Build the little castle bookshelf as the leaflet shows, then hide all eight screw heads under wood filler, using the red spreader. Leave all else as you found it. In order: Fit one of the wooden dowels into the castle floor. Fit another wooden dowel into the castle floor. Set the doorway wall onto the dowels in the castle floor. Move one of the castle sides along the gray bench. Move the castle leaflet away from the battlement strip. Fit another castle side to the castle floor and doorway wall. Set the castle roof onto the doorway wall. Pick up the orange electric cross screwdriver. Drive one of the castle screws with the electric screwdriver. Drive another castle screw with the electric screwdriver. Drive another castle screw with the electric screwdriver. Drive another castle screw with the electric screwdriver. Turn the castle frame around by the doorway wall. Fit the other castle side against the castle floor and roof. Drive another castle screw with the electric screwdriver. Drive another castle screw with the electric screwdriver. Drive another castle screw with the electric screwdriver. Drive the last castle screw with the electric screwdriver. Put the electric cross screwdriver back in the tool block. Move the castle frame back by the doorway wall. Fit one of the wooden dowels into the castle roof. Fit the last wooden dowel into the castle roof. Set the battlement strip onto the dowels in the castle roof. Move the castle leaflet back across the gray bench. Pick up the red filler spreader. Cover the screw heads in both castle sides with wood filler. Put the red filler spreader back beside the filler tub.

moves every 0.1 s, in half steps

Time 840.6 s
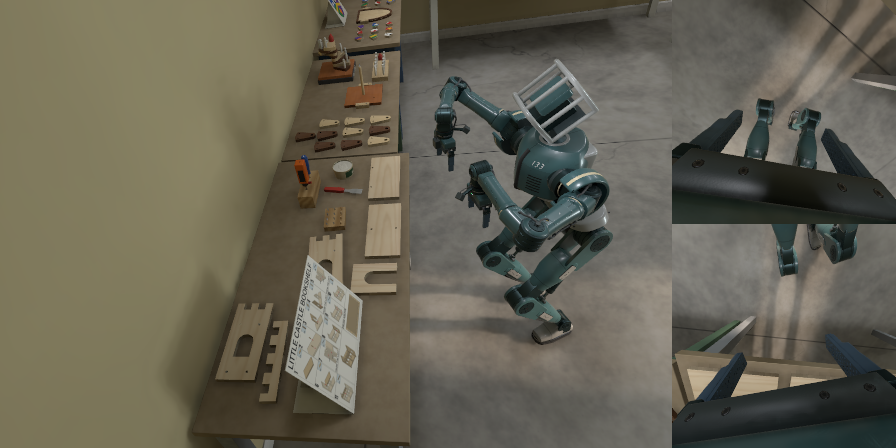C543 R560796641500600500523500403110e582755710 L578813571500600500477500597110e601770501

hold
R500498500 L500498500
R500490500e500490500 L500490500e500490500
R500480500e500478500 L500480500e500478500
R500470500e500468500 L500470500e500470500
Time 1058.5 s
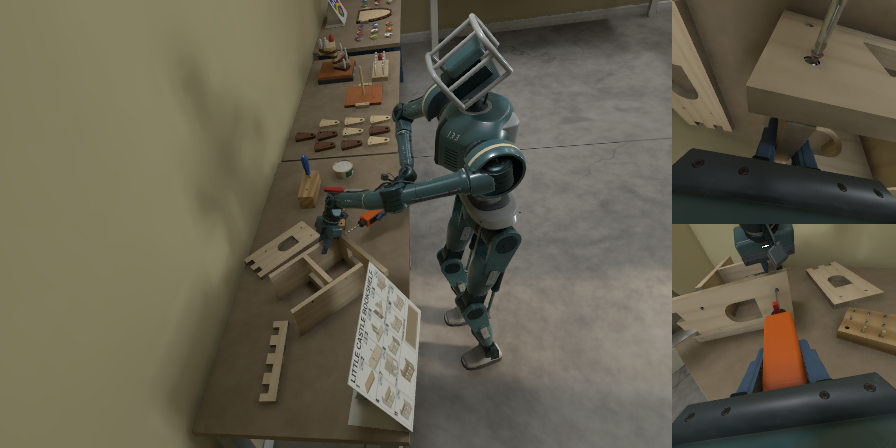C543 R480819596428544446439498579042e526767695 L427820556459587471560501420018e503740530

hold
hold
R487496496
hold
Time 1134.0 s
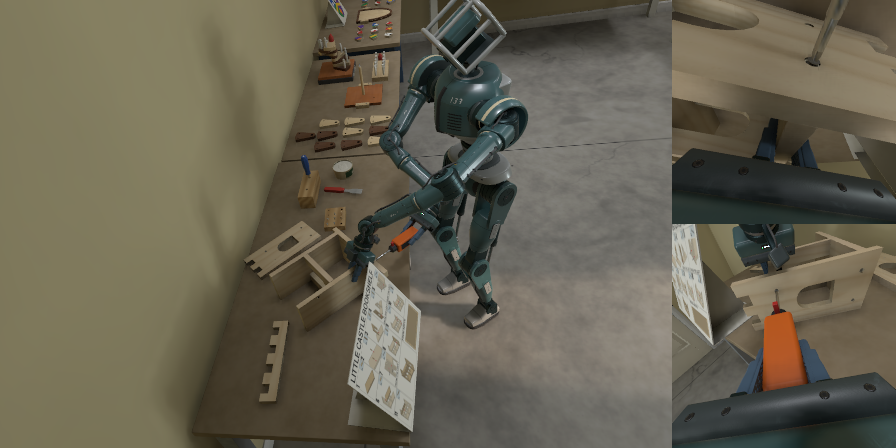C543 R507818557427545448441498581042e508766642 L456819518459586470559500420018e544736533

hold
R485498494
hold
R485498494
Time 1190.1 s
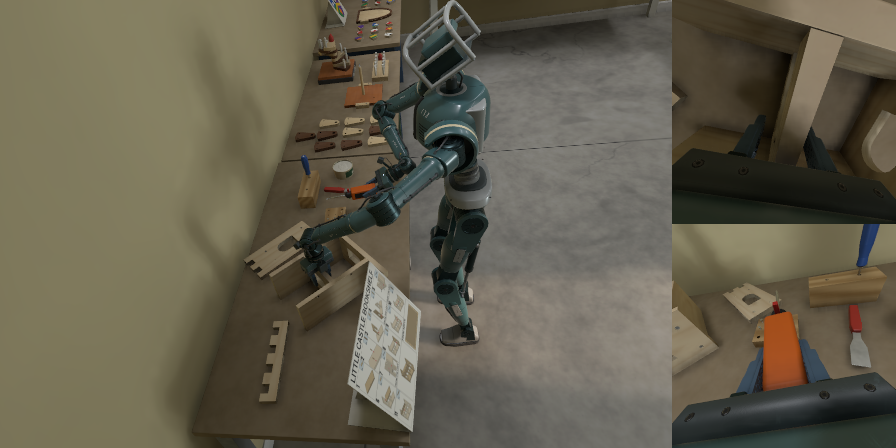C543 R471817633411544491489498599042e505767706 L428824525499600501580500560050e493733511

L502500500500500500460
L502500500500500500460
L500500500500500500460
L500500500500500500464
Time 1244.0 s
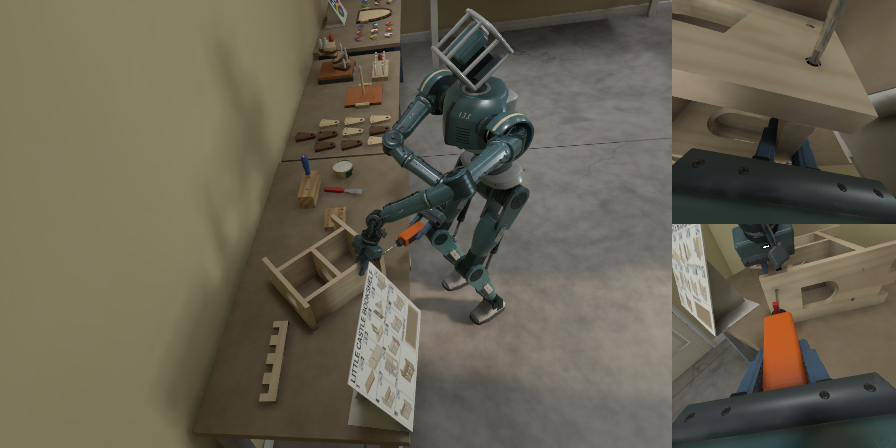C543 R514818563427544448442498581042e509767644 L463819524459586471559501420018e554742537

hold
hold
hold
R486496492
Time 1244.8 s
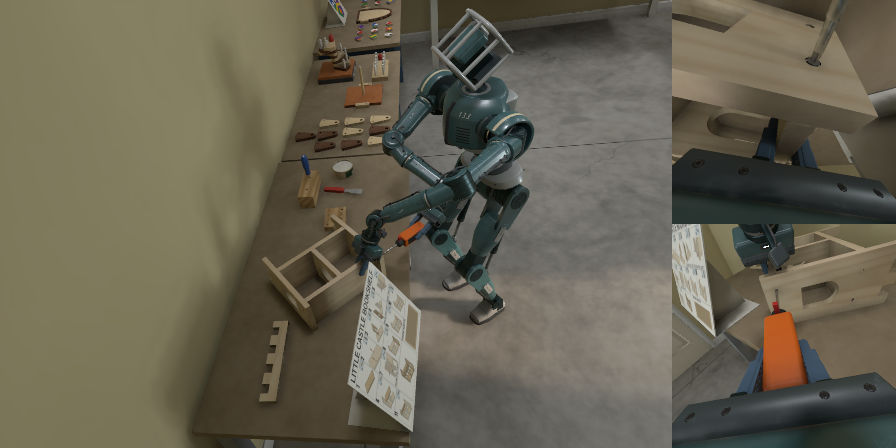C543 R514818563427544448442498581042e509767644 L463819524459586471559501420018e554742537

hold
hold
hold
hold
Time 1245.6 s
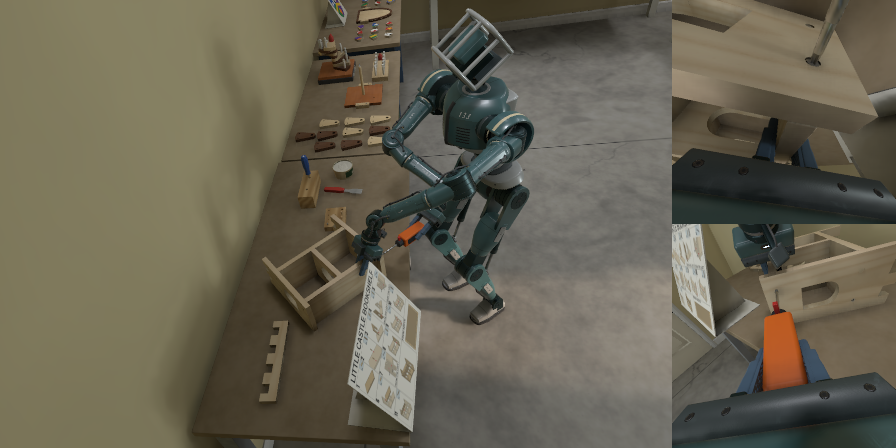C543 R514818563427544448441498581042e509767644 L463819524459586471559501420018e554742537

hold
hold
R484498491
hold
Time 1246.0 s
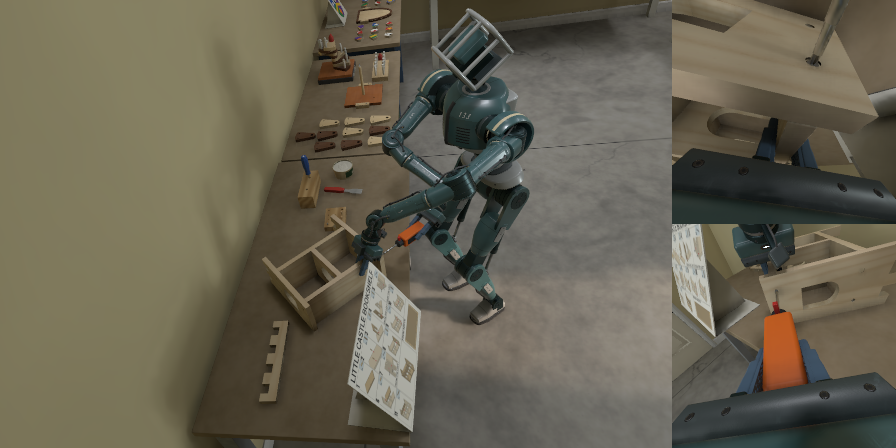C543 R514818562427544448441498581042e509767644 L463819524459586471559501420018e554742537

hold
hold
hold
hold
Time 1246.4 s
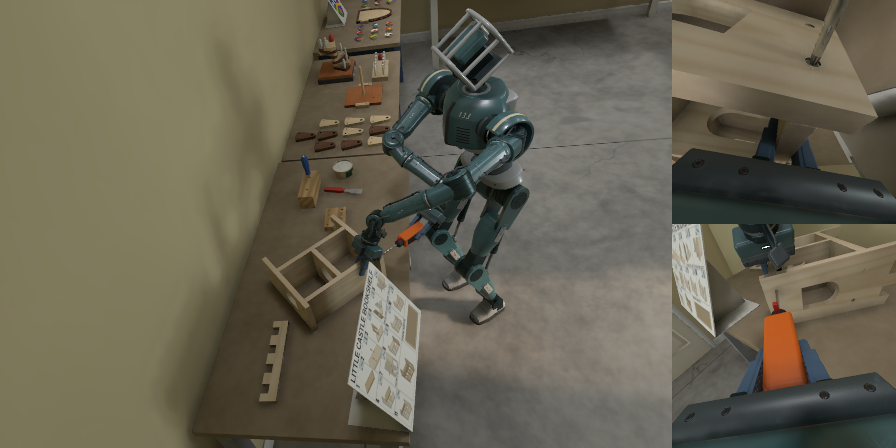C543 R514818562427544448442498581042e509767644 L463819524459586471559501420018e554742537

hold
hold
hold
hold
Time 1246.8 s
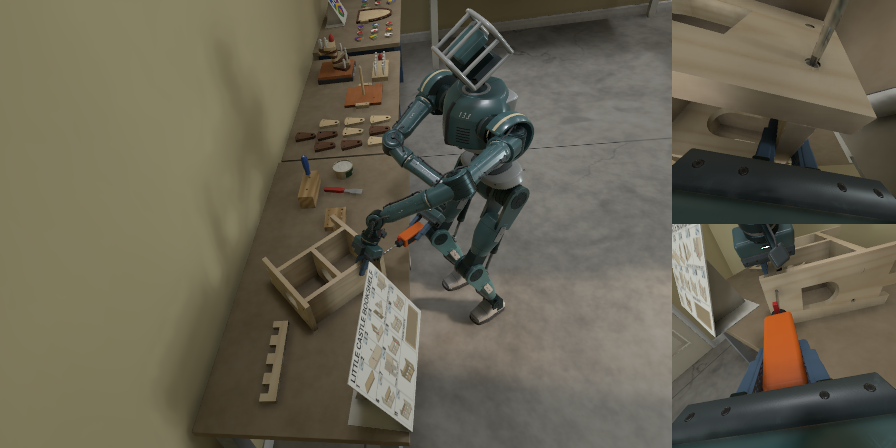C543 R513818562427544448442498581042e509767644 L463819524459586471559501420018e554742537

hold
hold
hold
hold
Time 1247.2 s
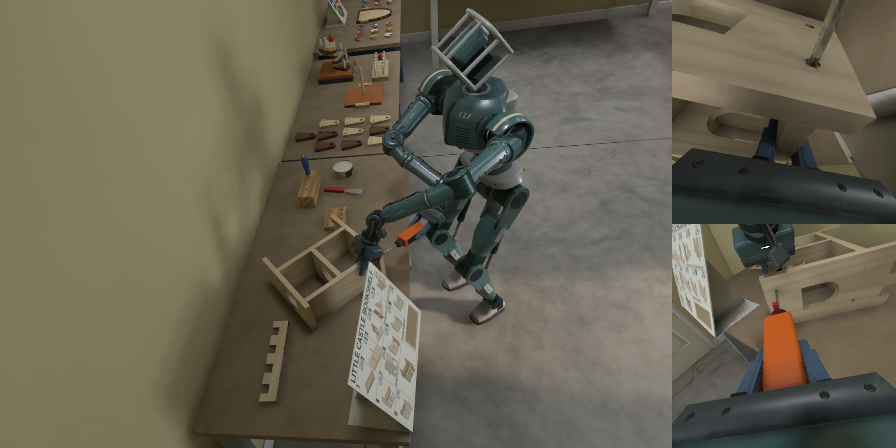C543 R513818562427544448442498581042e509767644 L463819524459586471559501420018e554742537

hold
hold
hold
hold
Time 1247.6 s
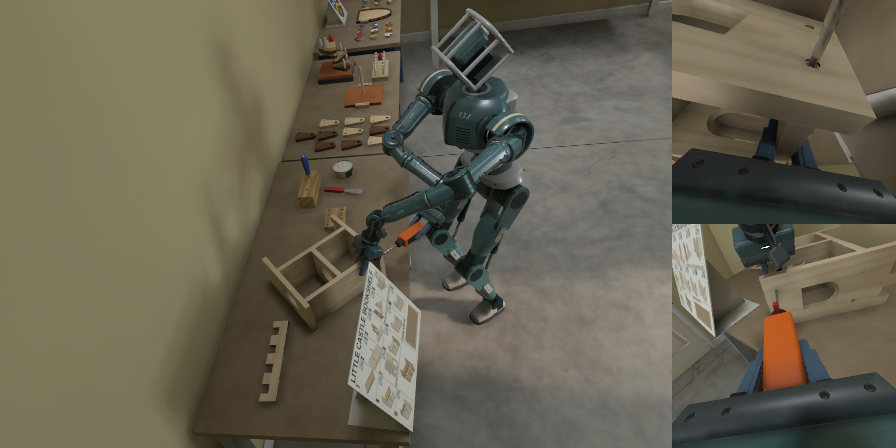C543 R513818562427544448441498581042e509767644 L463819524459586471559501420018e554742537

R485496492
hold
hold
hold
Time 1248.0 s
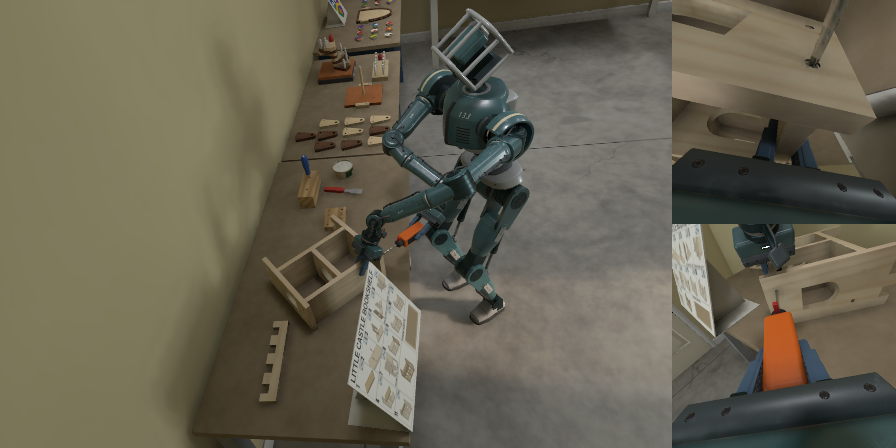C543 R513818562427544448441497581042e509767644 L463819524459586471559501420018e554742537

hold
hold
hold
hold
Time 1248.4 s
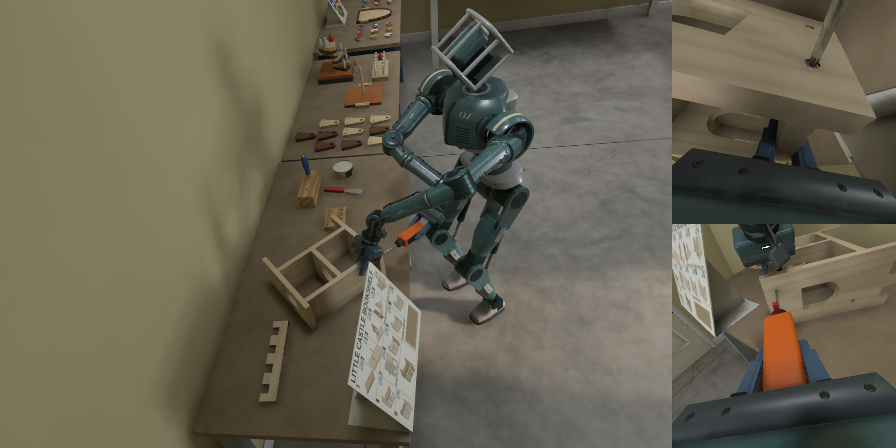C543 R513818562427544448441497581042e509767644 L463819524459586471559501420018e554742537

R484498491
hold
hold
hold
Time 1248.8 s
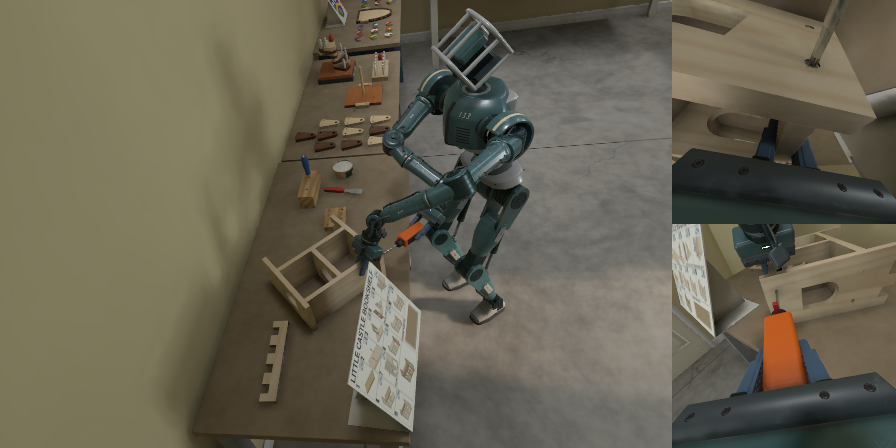C543 R513818562426544449442497581042e509767644 L463819524459586471559501419018e554742537

hold
hold
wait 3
R485496492
R487496494 L505502505
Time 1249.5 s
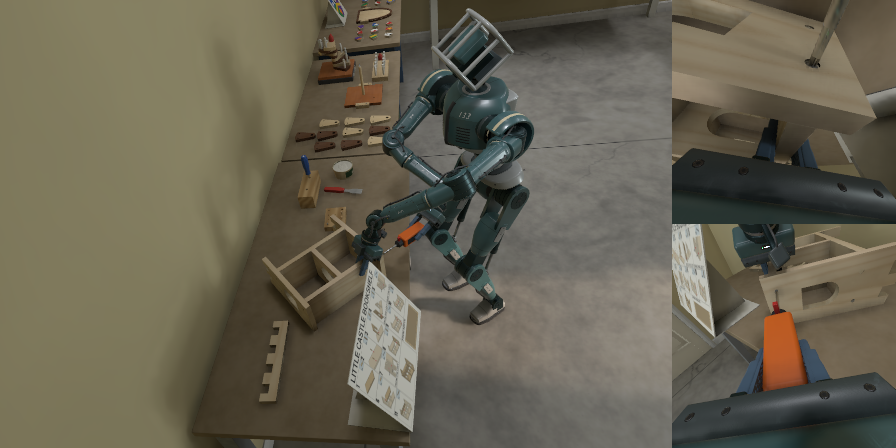C543 R513818562427544449442497581042e509767644 L463819524459586471559501419018e554742537

R491498497 L505502503
R496498501 L503500504
R505498507 L502500502
R515496514
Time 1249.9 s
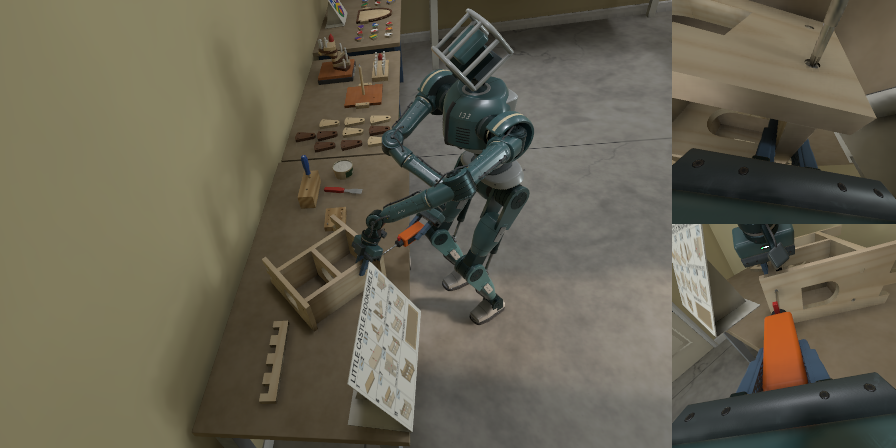C543 R514818563427544448441498581042e509767644 L463819524459586471559501419018e554742537

R519496515
R518498511e502510502 L500500502
Re501512504
R504500501
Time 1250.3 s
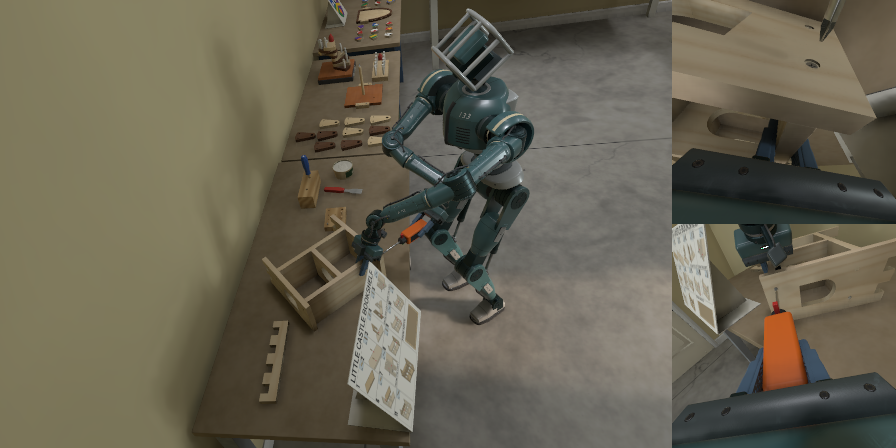C543 R517818565427544448441499581042e509769645 L463819524459586471559501419018e554742537

hold
hold
R513496518500502498500
R521492539499504496500
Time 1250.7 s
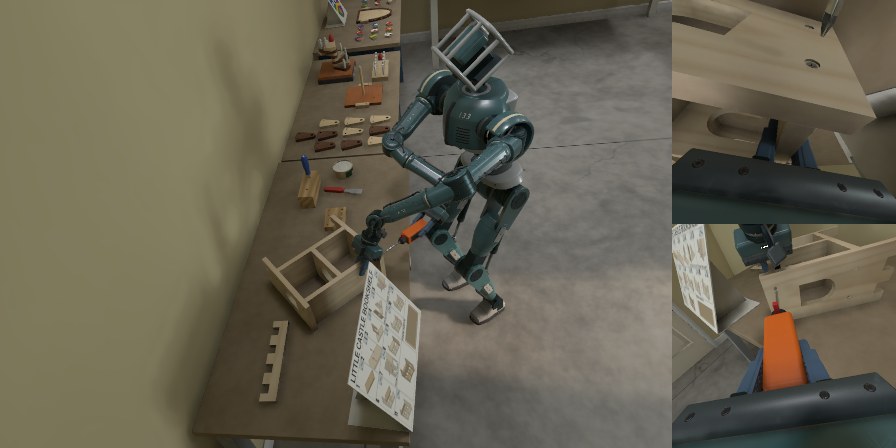C543 R518818566427544448442499581042e509769645 L463819524459586471559501419018e554742537

R492484560496510489500
R454474575490520479500
R433466582489524473500
R431466583489526473500
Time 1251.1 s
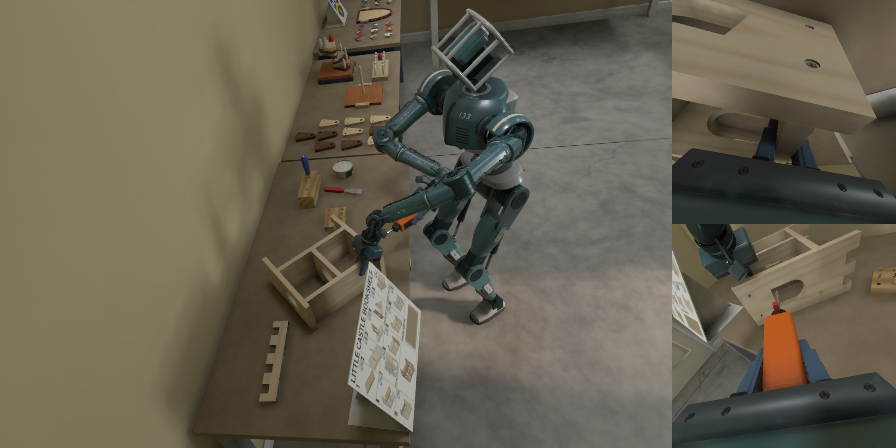C543 R512813581428552454452510587042e499768657 L463819524459586471559501419018e554742537

R430464579487526474500
R432462577487526474500
R434460574489524473500
R437460570490524475500
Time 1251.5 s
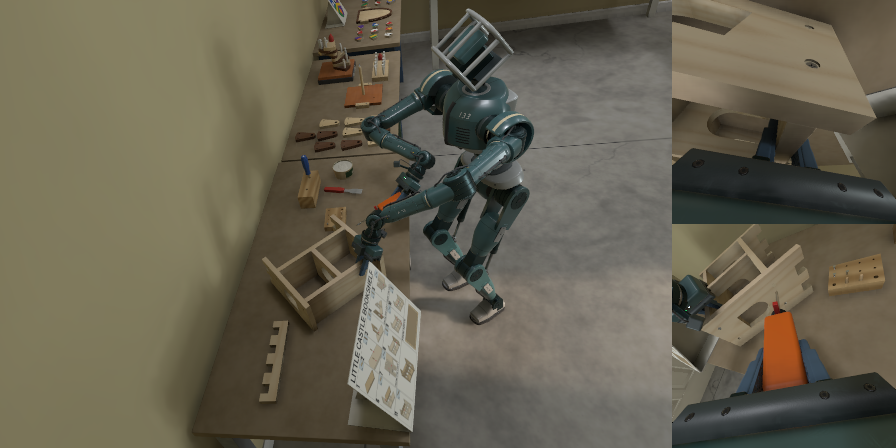C543 R497806597432563462473526593042e490766677 L463819524459586471559501419018e554742537

R440458565489526473500
R442456563489526473500e484476584
R445454558489524473500e490472575
R448452551490524475500
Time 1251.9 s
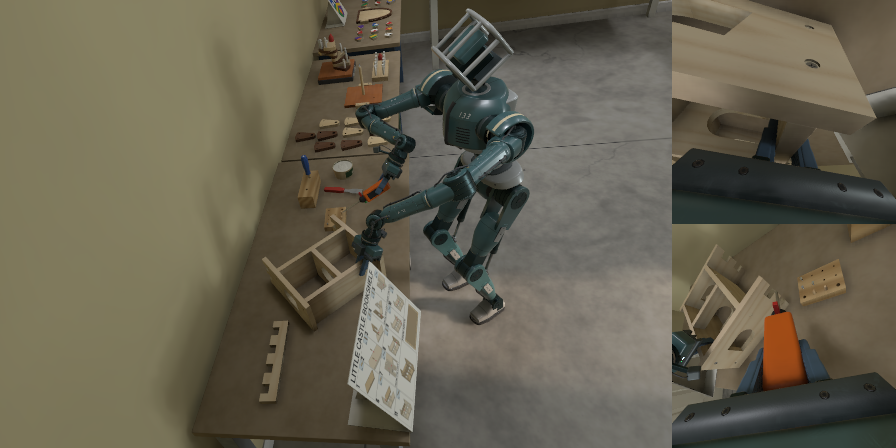C543 R485796611440574469497536593042e486761695 L463819524459586471559501419018e554742537

R451452547490524475500
R452454543489526473500
R454454538489526473500
R457454534489524473500
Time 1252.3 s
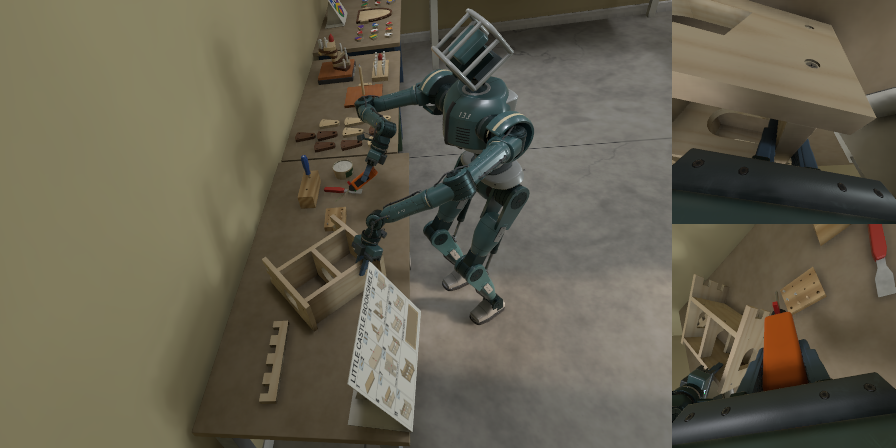C543 R475787620451583473522542588042e486757706 L463819524459586471559501419018e554742537

R458456529489524473500
R459460523490524475500
R461466519490526475500
R462470517489526473500
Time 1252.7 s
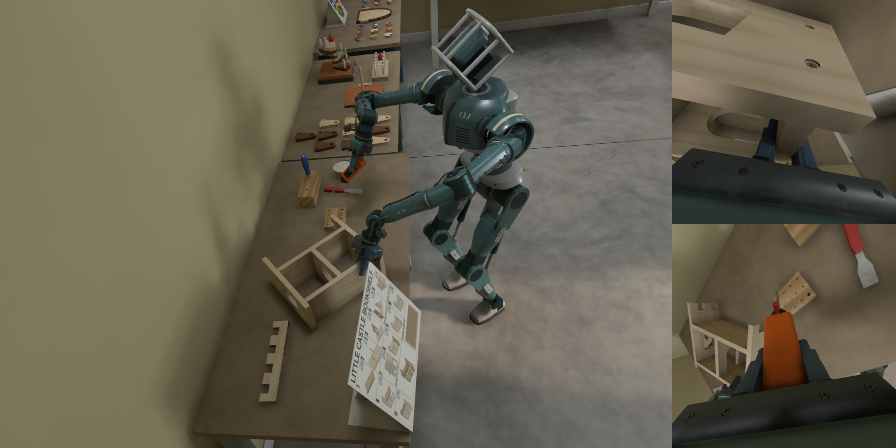C543 R466778625463589474546542579042e486755710 L463819524459586471559501419018e554742537

R464474512489524473500
R463478506490524475500
R462486502490524475500
R461492498489524473500
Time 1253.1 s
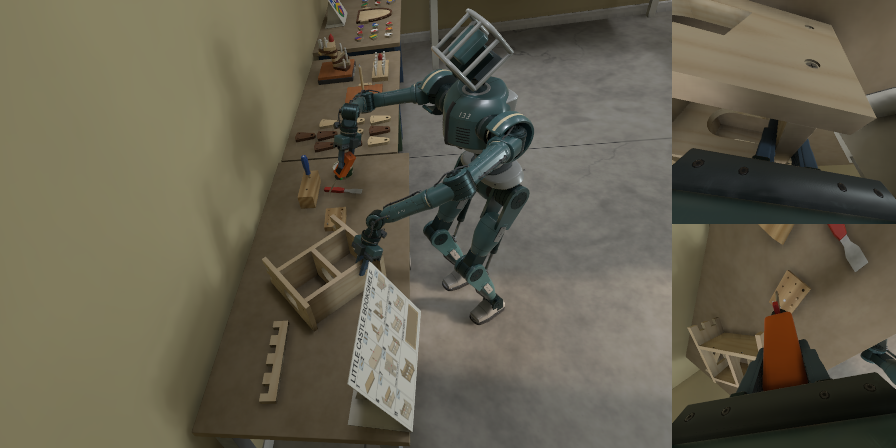C543 R458774627477593472567536565042e486753709 L463819524459586471559501419018e554742537

R461498497489524473500
R462504492489524473500
R462512490489526473500
R461518486487526474500
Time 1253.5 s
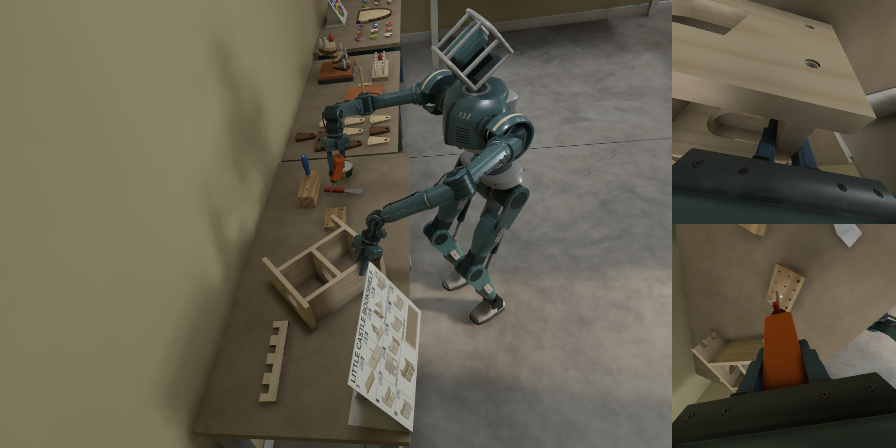C543 R449775626492594468584524549042e485754704 L463819524459586471559501419018e554742537

R462522482488524476500
R464528480490524475500
R465530475490524475500
R467532475490522477500
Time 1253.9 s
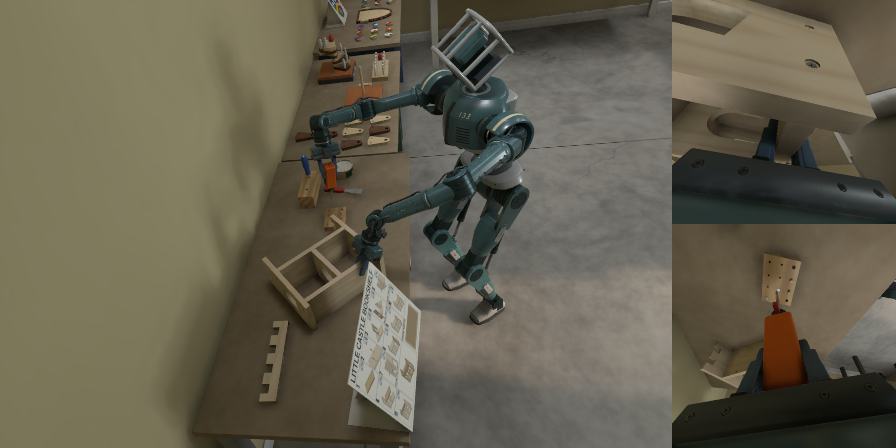C543 R441781621503592460594510531042e485756696 L463819524459586471559501419018e554742537

R477524482493516483500
R486516490496510489500
R493504495
R498500498500502498500
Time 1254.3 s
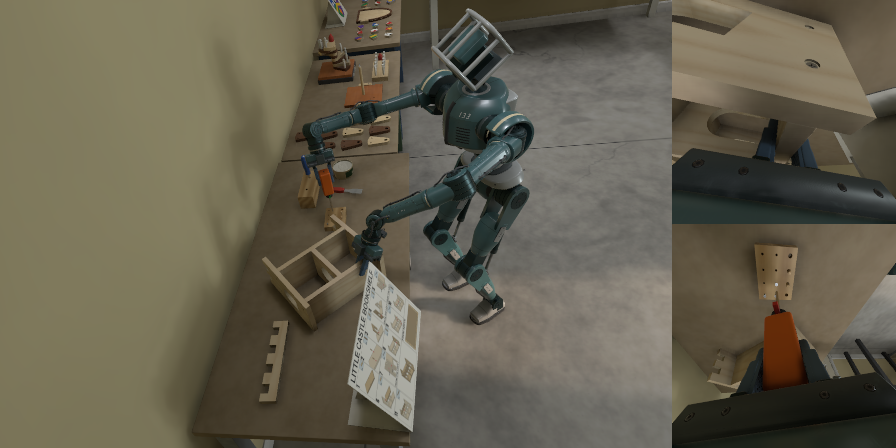C543 R437785618509590456597502523042e486757691 L463819524459586471559501419018e554742537

hold
hold
R502506502
R502518502
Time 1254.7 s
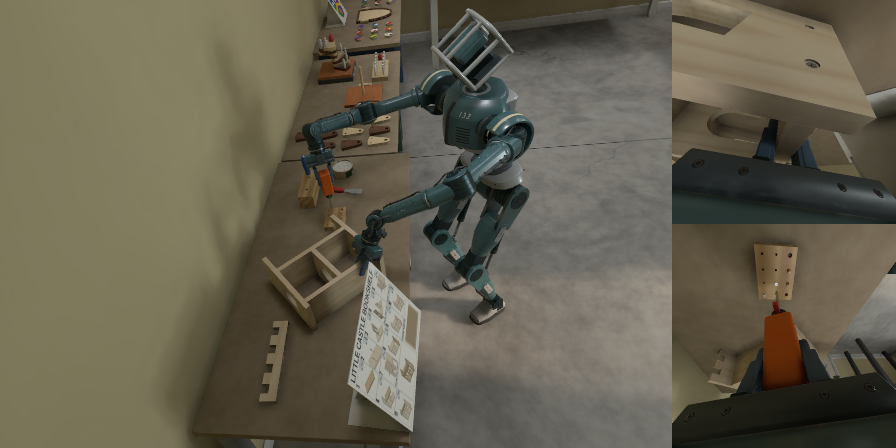C543 R437786618509590457597502522042e486757691 L463819524459586471559501419018e554742537

R502526502
R502528502
R500522502
R500512500
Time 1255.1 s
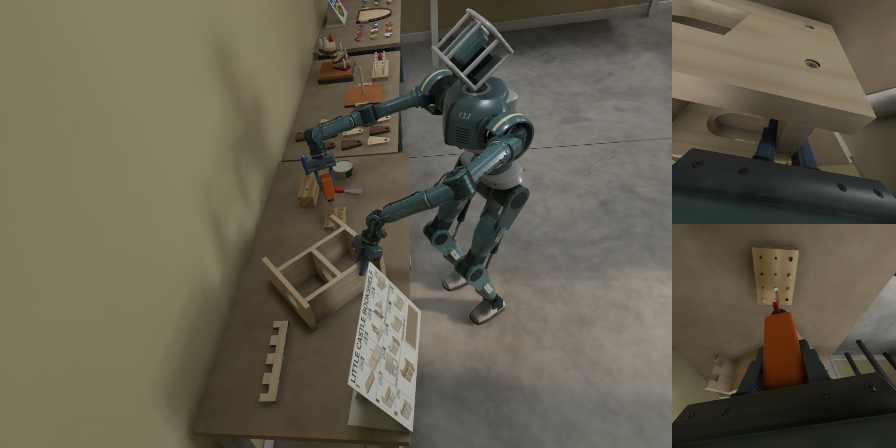C543 R437792618509590457597502522042e486760692 L463819524459586471559501419018e554742537

hold
hold
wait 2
R500500500
R500504500
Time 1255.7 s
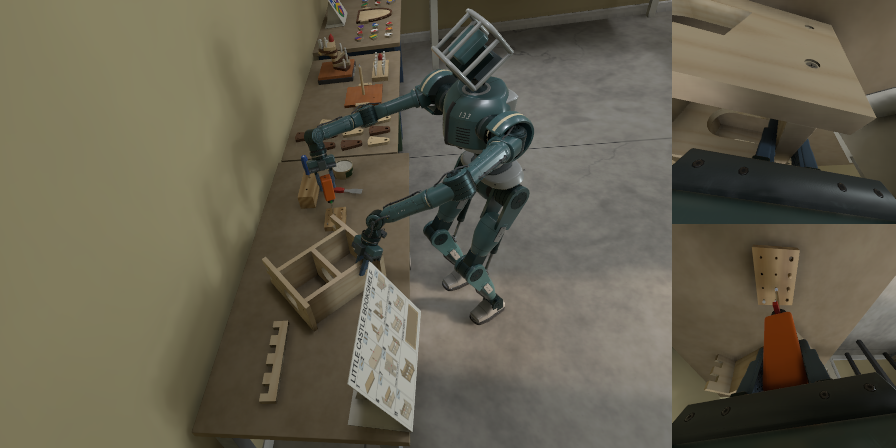C543 R437793618509590457597502522042e486761692 L463819524459586471559501419018e554742537

R502510500
R502510500
R500510502
R500510502500500498500
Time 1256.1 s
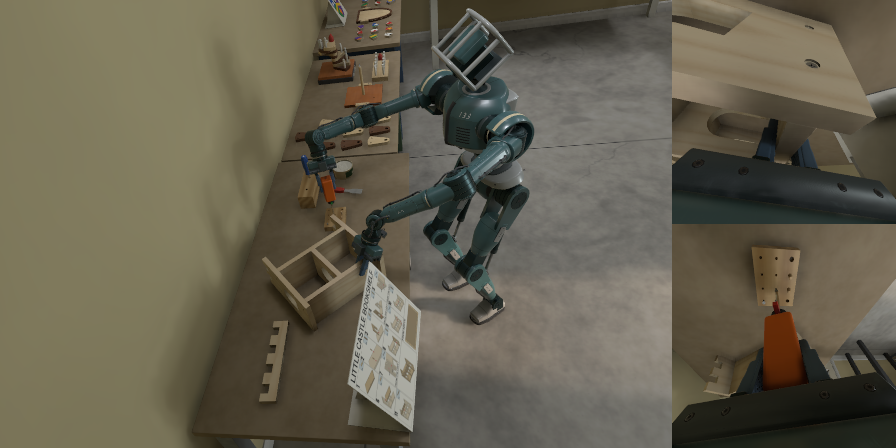C543 R438794618508590456597502522042e486761692 L463819524459586471559501420018e554742537

hold
hold
hold
hold
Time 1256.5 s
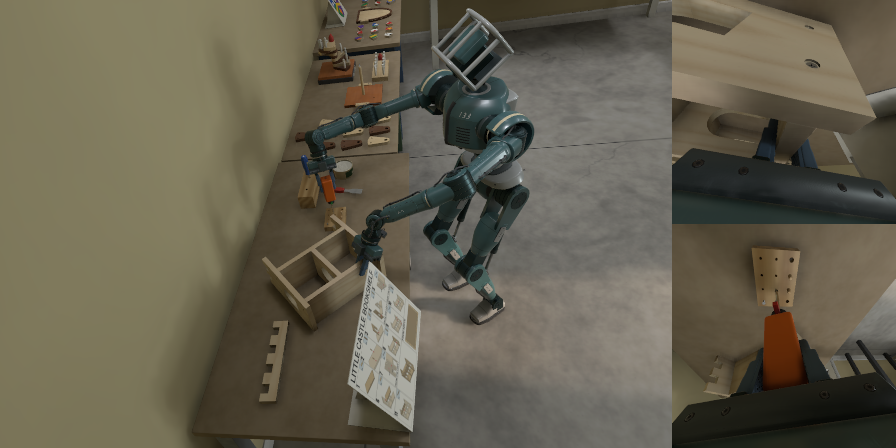C543 R438794618508590457597502522042e486761692 L463819524459586471559501420018e554742537

hold
hold
R500506500
hold
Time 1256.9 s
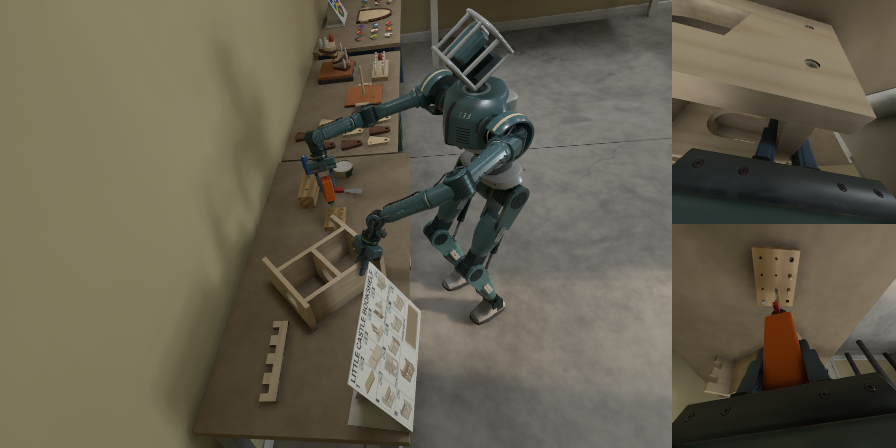C543 R438794618509590456597502523042e486761692 L463819524459586471559501420018e554742537

hold
hold
hold
hold
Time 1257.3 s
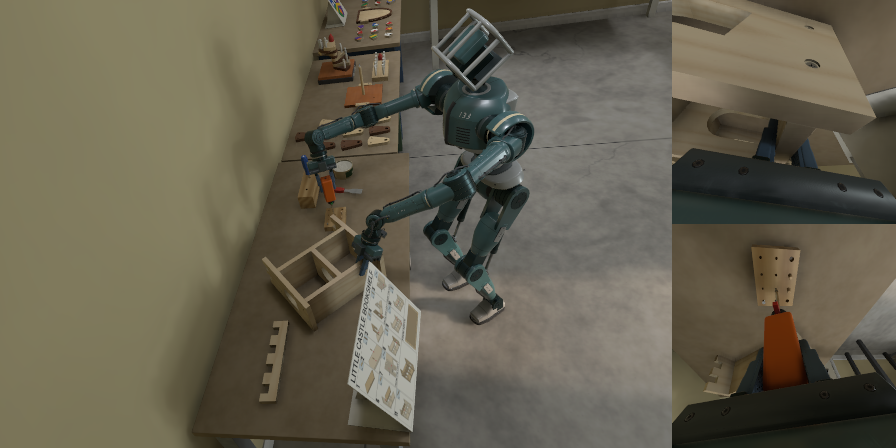C543 R438794618509589456597502523042e486762692 L463819524459586471559501420018e554742537

hold
hold
R500498502
R500488502
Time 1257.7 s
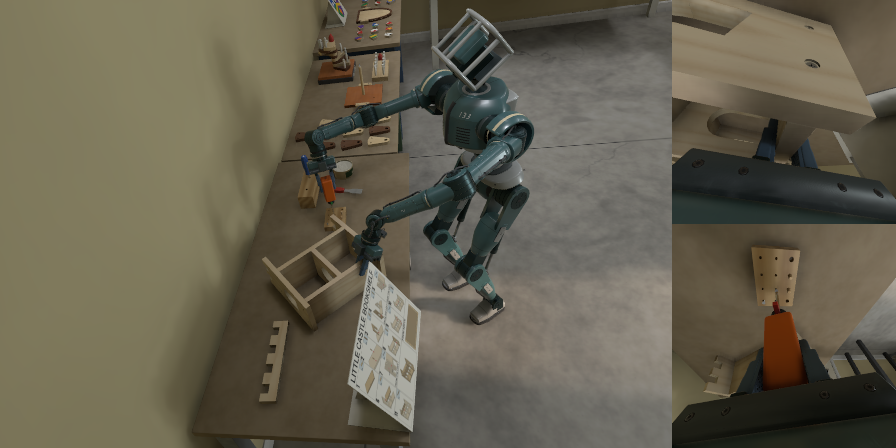C543 R438794618509590456597502522042e486762692 L463819524459586471559501420018e554742537

R500470500e496478501
R502450498
R502440502500498502500
R505434503501494506500
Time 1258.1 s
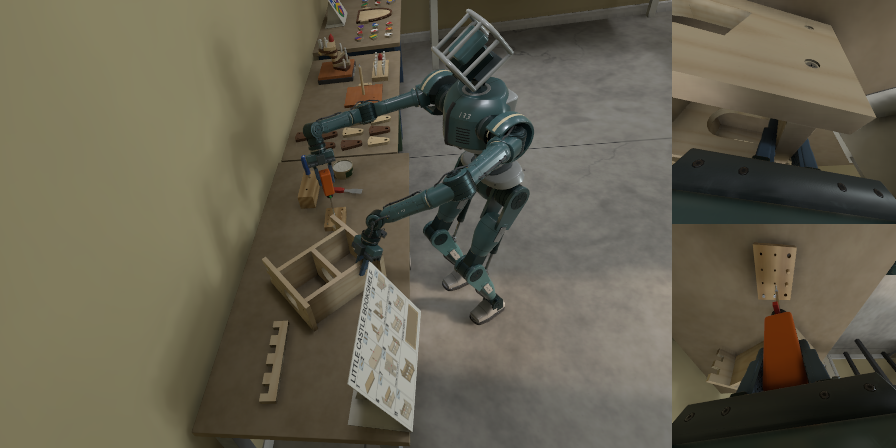C543 R438784618509590457597502524042e485757692 L463819524459586471559501420018e554742537

R513426504504488511500
R519416505507484519500
R527412505508480525500
R534416506509476527500
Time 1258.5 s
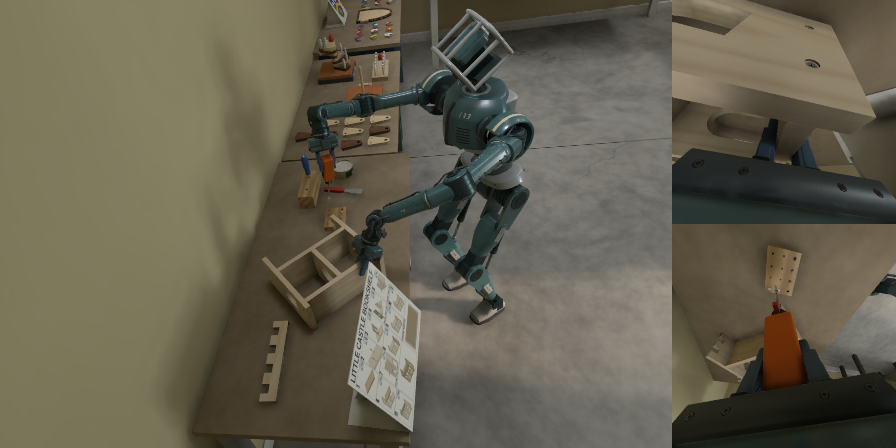C543 R443767619500593462592515536042e485749693 L463819524459586471559501420018e554742537

R537426502511474527500
R542436497511474527500
R547450490511474529500
R553466487511476529500e501474504
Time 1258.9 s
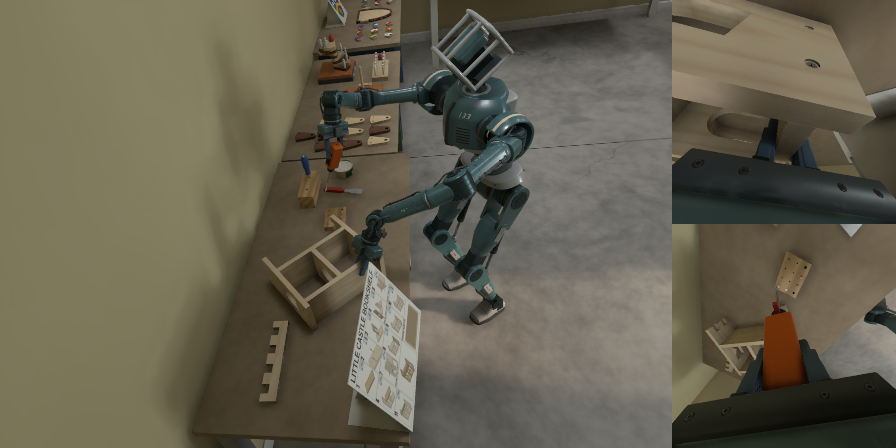C543 R452754618487594469579529555042e485742694 L463819524459586471559501420018e554742537

R559484480511476527500
R565498475511476527500
R570516468511474527500
R575528463509474527500
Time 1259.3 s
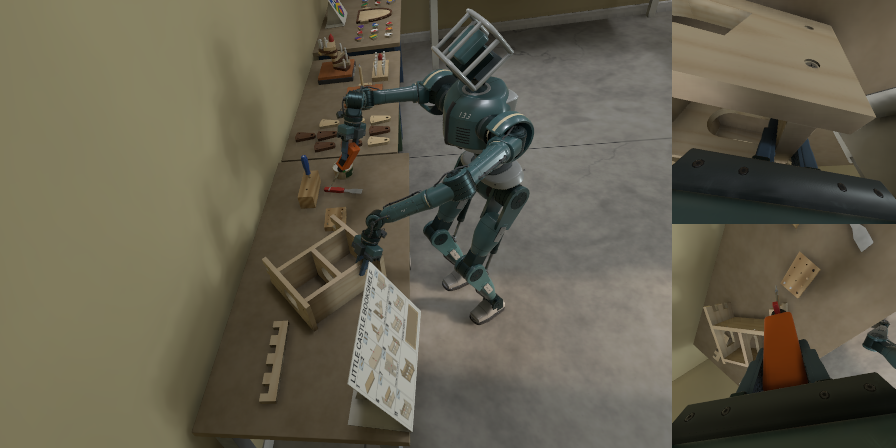C543 R467756612473592473560538570042e485740693 L463819524459587471559501420018e554742537

R576544459508476525500
R576554457510478525500
R575562455510478525500
R574566455508480523500
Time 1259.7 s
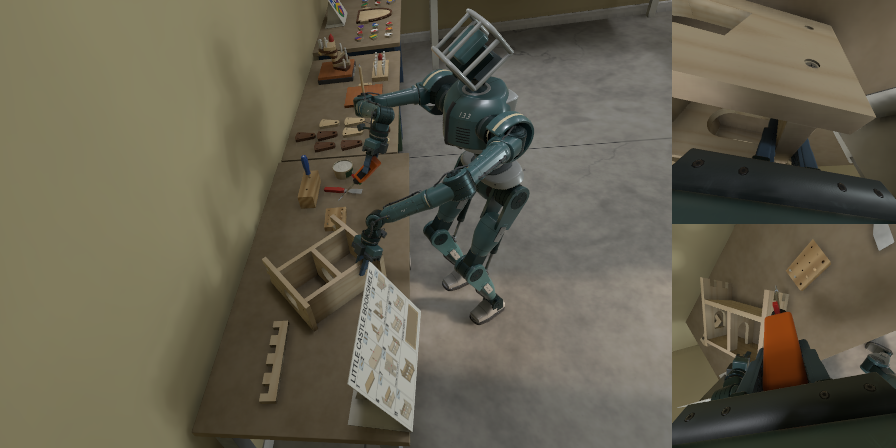C543 R483768602460588474540542582042e485744686 L463819524459587471559501420018e554742537

R570570458508480521500
R568574456508480521500
R568576456508480521500
R566576456508482521500
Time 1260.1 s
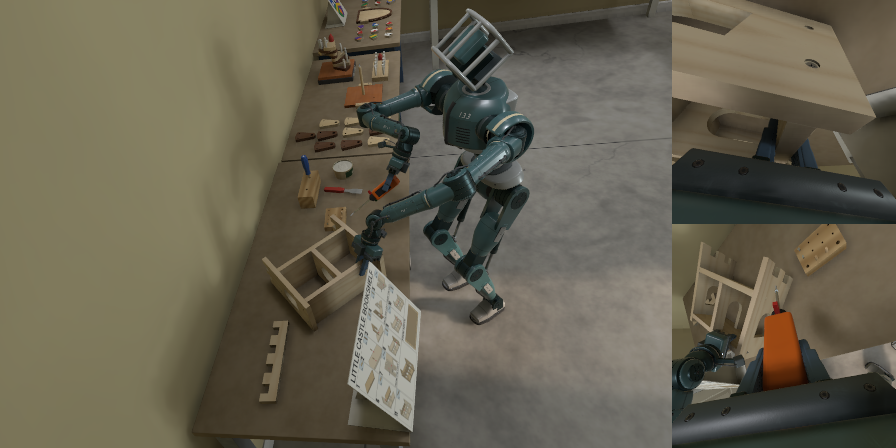C543 R498785593450582473521542588042e488749674 L463819524459587471559501420018e554742537

R562576457508482521500
R560580457510480523500
R558580460510480523500
R556580460508478523500
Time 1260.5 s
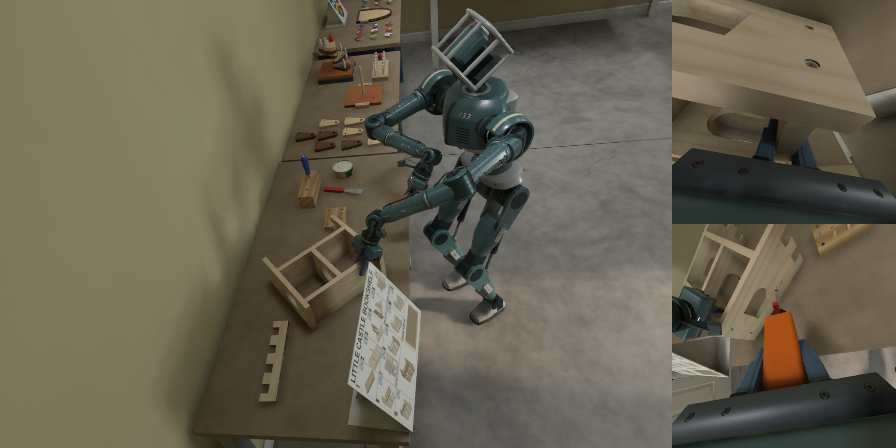C543 R510802584441575470501537593042e495755660 L463819524459586471559501420018e554742537

R552582461508476525500
R548580461511476527500
R543576464511476527500
R535568468509476529500
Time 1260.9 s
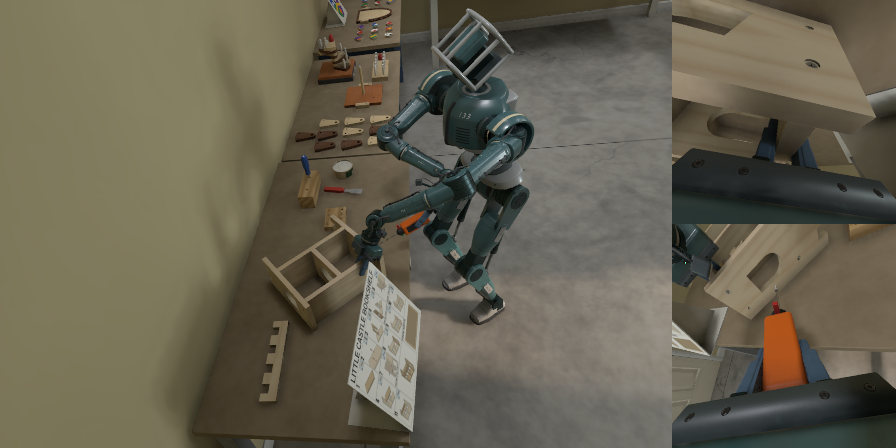C543 R520820576433565464478528593042e505762647 L463819524459586471559501420018e554742537

R526560473509476529500
R519550479511474527500e535538478
R511544484511474527500e526552496
R506538487511476527500e521554505
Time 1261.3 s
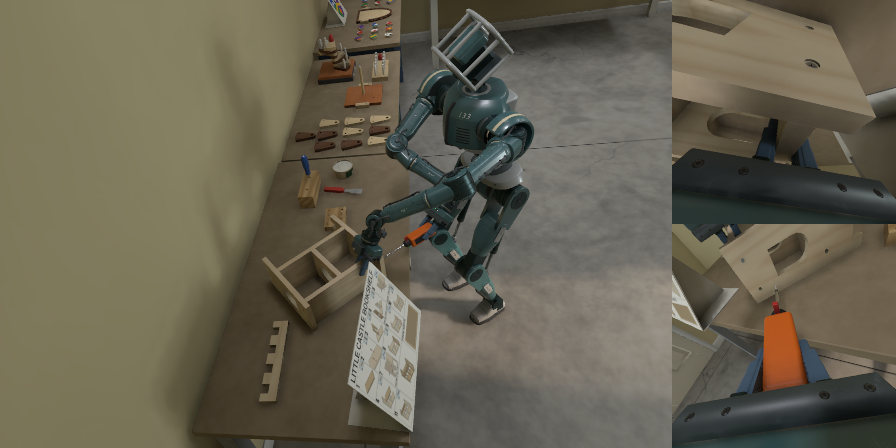C543 R523831571428554456456514589042e512770642 L463819524459586471559501420018e554742537

R500530490511476529500e515540506
R499524492511478527500e511530506
R497516496507484519500e505522507
R498510498504490511500e501516508
